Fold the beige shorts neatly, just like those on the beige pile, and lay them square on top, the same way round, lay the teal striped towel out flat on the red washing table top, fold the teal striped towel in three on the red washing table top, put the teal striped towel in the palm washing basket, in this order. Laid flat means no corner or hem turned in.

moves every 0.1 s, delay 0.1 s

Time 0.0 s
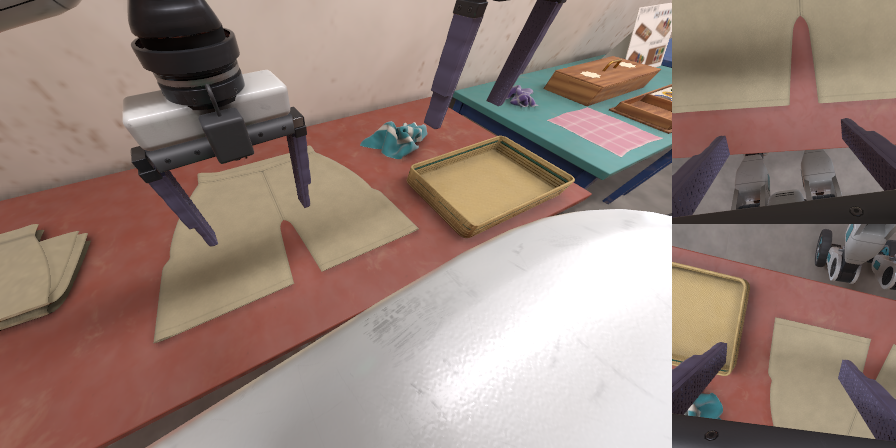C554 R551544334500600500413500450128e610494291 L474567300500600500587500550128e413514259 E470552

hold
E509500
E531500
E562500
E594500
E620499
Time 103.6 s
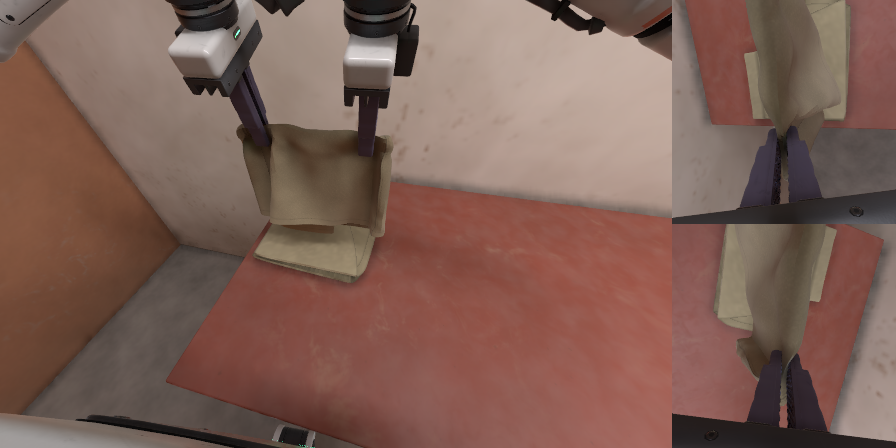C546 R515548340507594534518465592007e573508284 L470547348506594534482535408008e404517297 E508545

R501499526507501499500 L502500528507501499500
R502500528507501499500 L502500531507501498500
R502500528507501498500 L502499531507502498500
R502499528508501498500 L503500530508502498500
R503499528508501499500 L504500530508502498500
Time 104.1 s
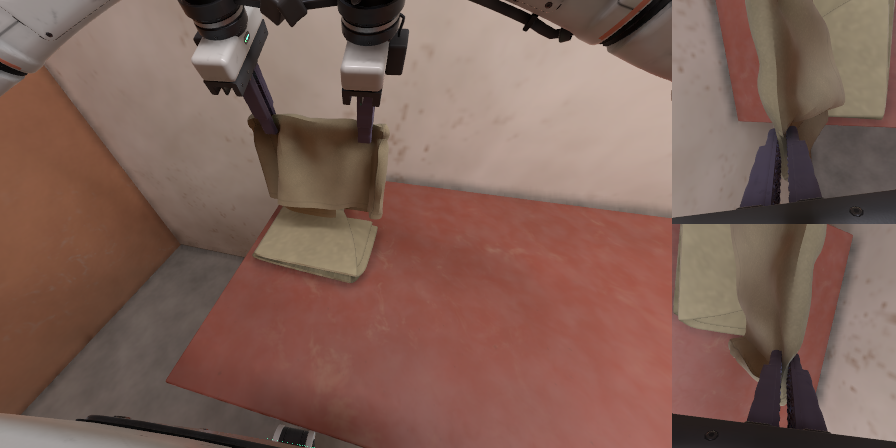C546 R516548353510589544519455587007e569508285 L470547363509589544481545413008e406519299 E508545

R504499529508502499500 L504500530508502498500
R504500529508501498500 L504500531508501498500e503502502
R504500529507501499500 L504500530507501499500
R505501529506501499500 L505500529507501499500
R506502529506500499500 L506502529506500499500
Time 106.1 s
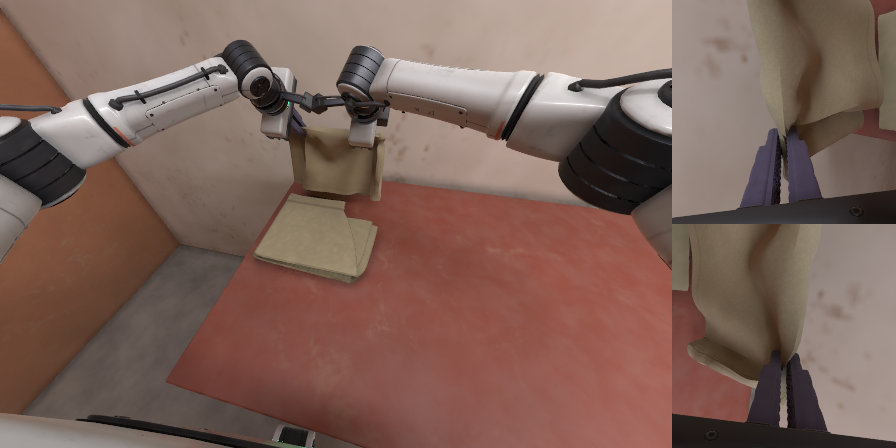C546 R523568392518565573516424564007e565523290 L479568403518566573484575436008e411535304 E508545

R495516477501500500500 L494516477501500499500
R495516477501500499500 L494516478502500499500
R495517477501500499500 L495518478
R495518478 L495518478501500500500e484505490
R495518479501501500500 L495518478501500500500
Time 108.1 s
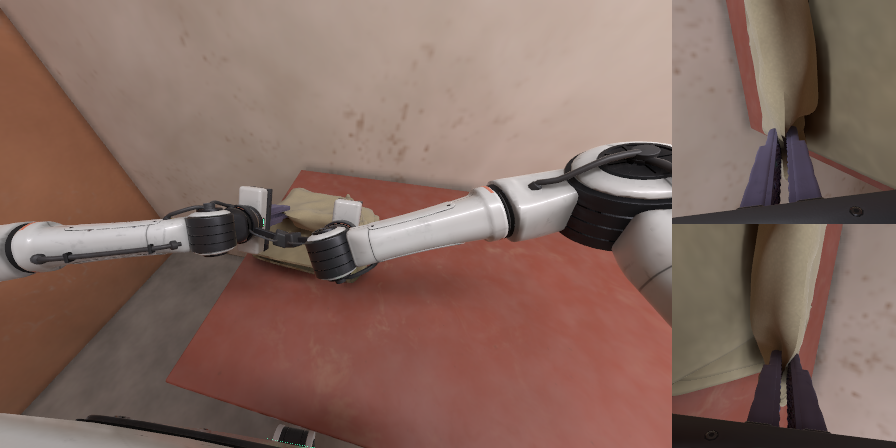C546 R513602350519557580513417555007e570536291 L468602361520556580487583446008e384553284 E508545

hold
hold
hold
R500501497 L499501498501500500500
R499504494501500499500 L498504495502500500500
R497506491502500499500 L497507491502500500500
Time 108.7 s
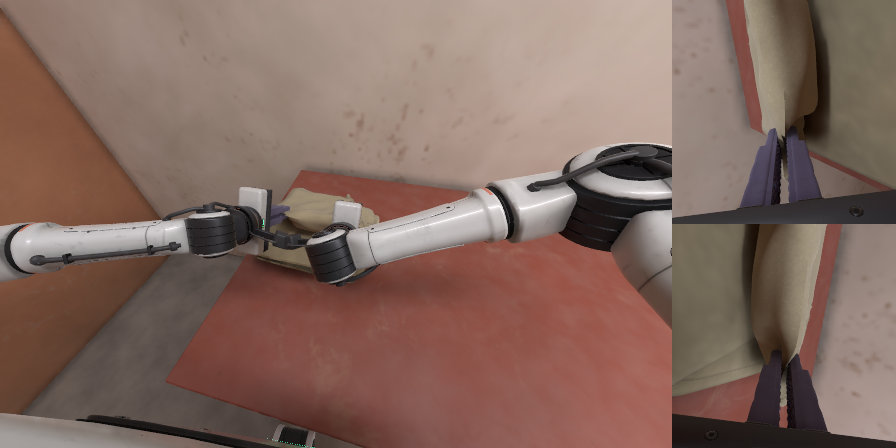C546 R513602349519556581513417554007e570536291 L468602360520555581487583446008e384553283 E508545

R497507490503501499500 L496508489502500499500
R496509488503500499500 L495508488503500499500
R496509487503500500500e489501501 L495509488503500499500
R497508488503500500500e487496501 L496508488503500500500
R498507489503501499500e487499501 L497508488503500500500
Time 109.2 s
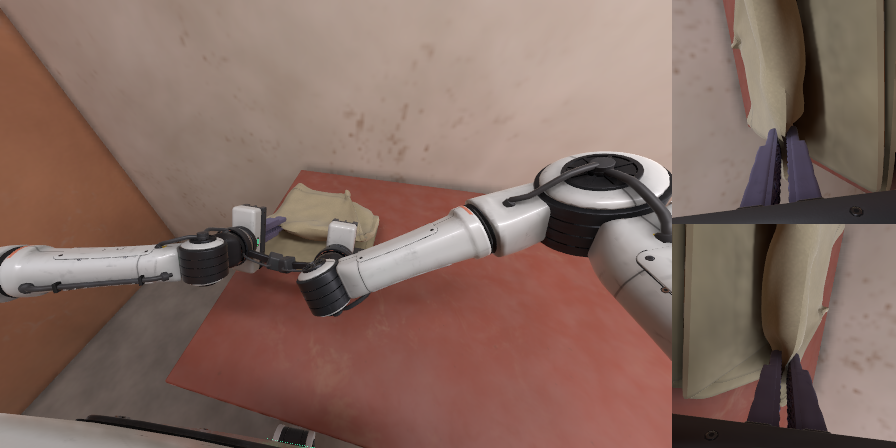C546 R511606344520552583512415550007e565539292 L466606355520552583488586450008e381556279 E508545

R497509487502501499500 L496509488503500499500
R497509487502500499500 L496509487503500499500
R497508487502500499500e489502500 L497507487
R498507488502500499500e484496499 L497507488502500500500
R498506490502500499500e486499499 L497507490502500500500
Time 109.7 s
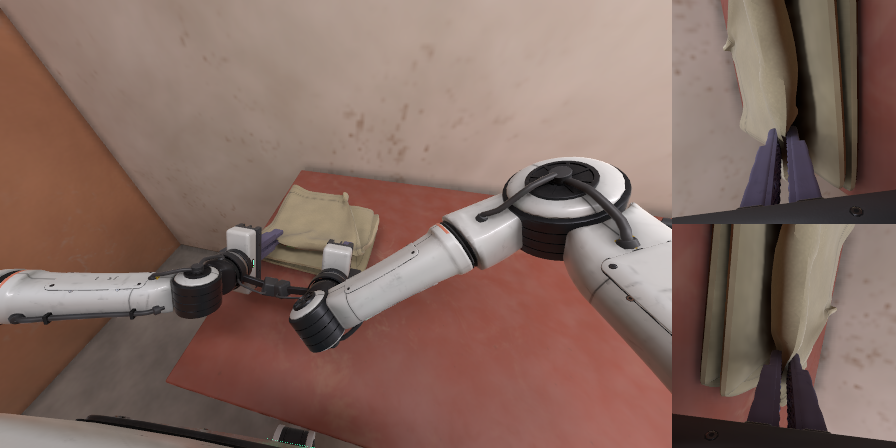C546 R509612336521547586511412546007e558541292 L464611347521547586489588454008e379559275 E508545

R499504493e491503499 L498505493502500500500
R500502497501501500500 L499502497
R500501499
R500500499500500500500
hold
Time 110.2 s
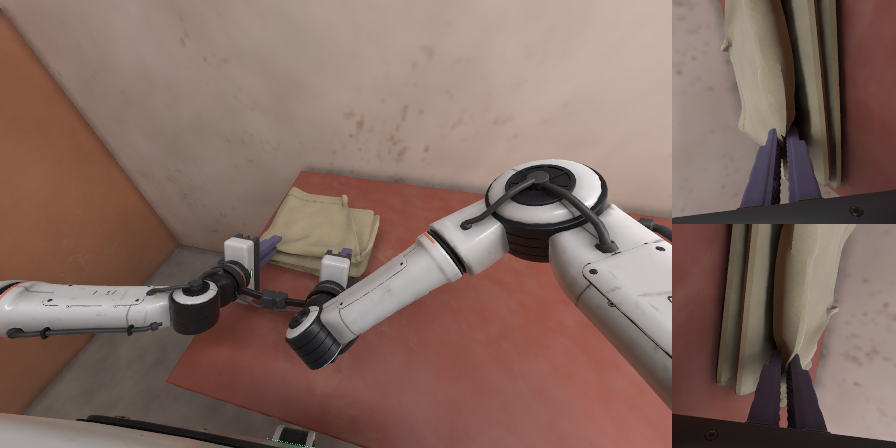C546 R509614334522545586511411544007e554541291 L464614345521545587489589456008e378561273 E508545

hold
R500501497 L499500497
R499501495 L498501494
R498501493 L498502493500499500500
R499501493 L498501494
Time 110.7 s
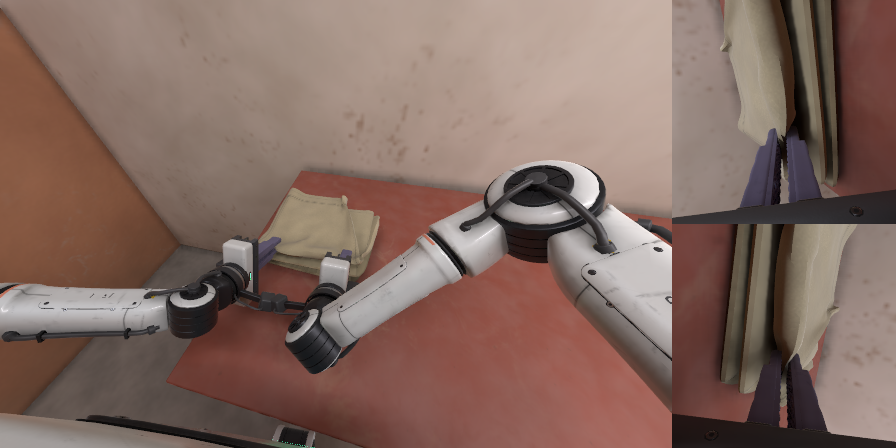C546 R508614332521545586511411544007e554541292 L463614343521545587489589456008e378561273 E508545

R500501496500500500500 L499501496
hold
hold
hold
R500499500500500500519 L499499499499500500518
R500497500 L499497499
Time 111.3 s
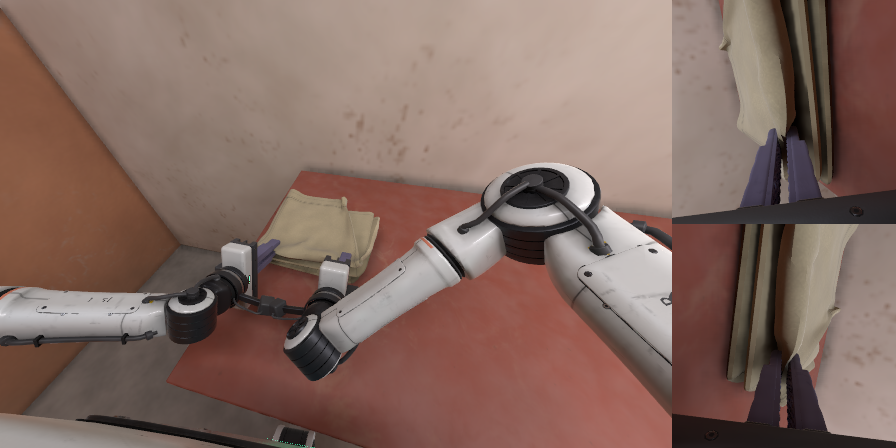C546 R508614331521546586511411544007e553542291 L463614342521545587489589456008e378562272 E508545

hold
hold
hold
R500500500
hold
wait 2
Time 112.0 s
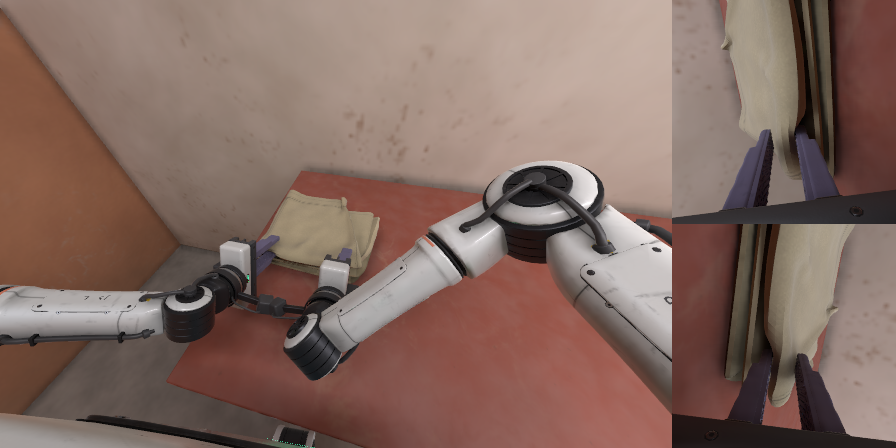C546 R508613331521546586511411544026e554542292 L462613342521546586489589456025e377561272 E508545

hold
R499500497 L500500497
R499499494499500500500 L499500494499500500500
R498499491498500501500 L498500491498500500500
R497499489497500501500 L497499488497500501500
R497499487497500501500 L497499487497500501500
R497499487498500500500 L497498488497500500500
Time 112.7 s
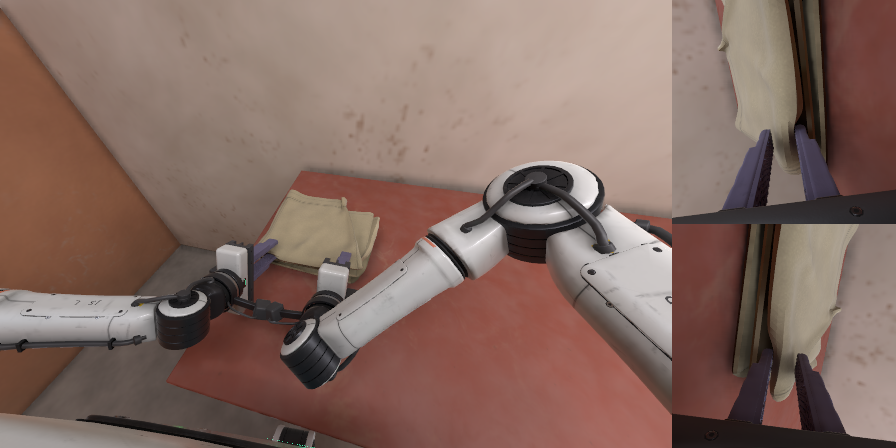C546 R507613327521548585512412547026e554541291 L462613338520548585489588453026e376560270 E508545

R497499488497500500500 L497499488497500500500
R497499488497500501500 L497499488498500501500
R498499490498500501500 L498500490498501501500
R498500493 L499499494
R499500497 L499499497499500500500
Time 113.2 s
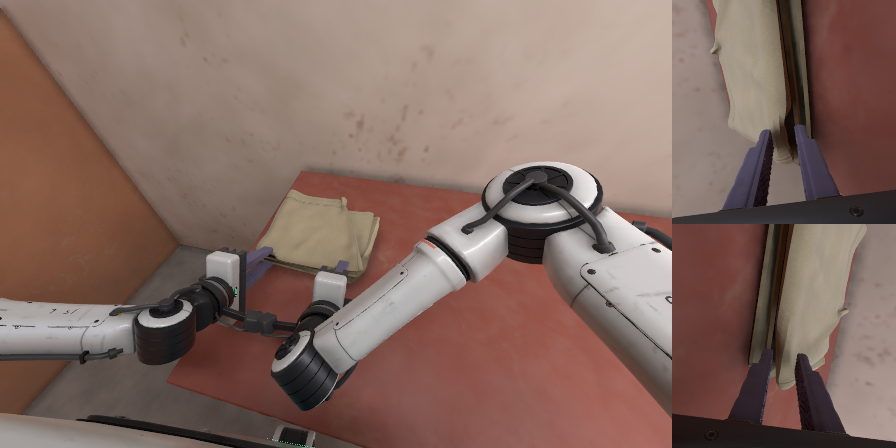C546 R506613321520553583513415551026e553542291 L460613332520552583488585449026e374558268 E508545

hold
R500500500
hold
R500500500499500500500
R500499500496499501500e505492501 L500499501497499501500
R501497500492499501500e510484501 L500498502493498502500e503493511
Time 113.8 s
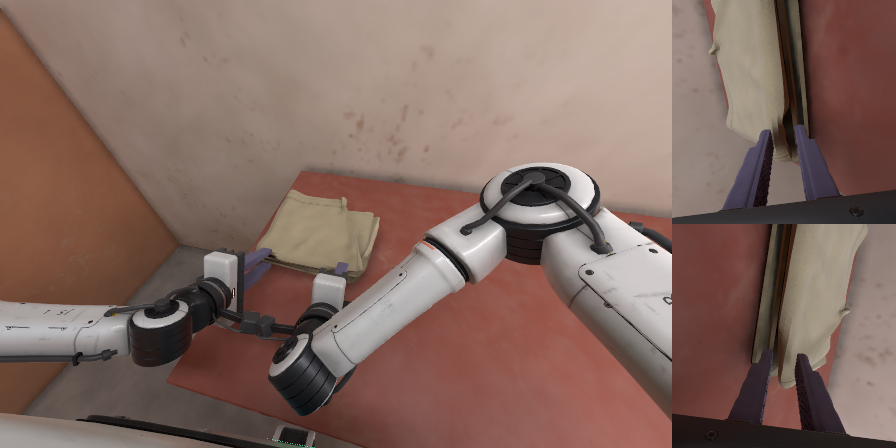C546 R505613320520553582513415552026e553542291 L460613331520553582488585448026e374558267 E508545

R503495499488498502500 L500495502488497502500
R504492499485497503500e529476500 L500491499484497503500
R506489498483497503500e533476498 L501489497483497504500
R507487497483497503500e536482496 L500488498484496504500
R508487497484495502500e535485494 L501488499484495502500
